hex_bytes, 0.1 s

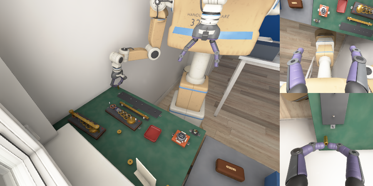R -179 571 772, -13 98 12, -68 0 -74, 6, tips 0 -12 129, 0 10 130. L 243 257 516, 0 100 0, -92 0 38, 126, tips 0 75 146, 0 -74 147. Base. Camera 1448, -2 64 77, 100 2 0

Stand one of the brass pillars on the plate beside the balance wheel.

86C8027CE800800800FCC80080180F800800800800800800800800800000800800800800800800800800800
